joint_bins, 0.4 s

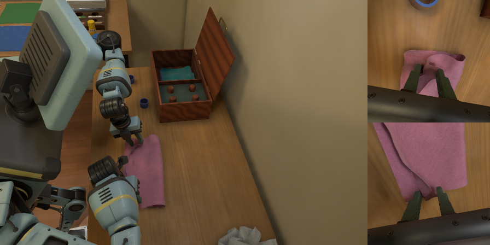R joints 122 36 -97 140 -116 93 21, 393 -125 30, 35 -3 -94, 93 -11 35, 32. L joints 127 40 -102 136 65 -82 2, 424 131 29, 34 -4 -94, 93 -12 34, 32. Torso joints 310. Base. Camera 413 -596 959, 18 64 -74, 98 -19 7

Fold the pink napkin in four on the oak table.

125 131 140 119 172 121 115 75 128 129 137 121 176 126 112 75 128 128 128 128
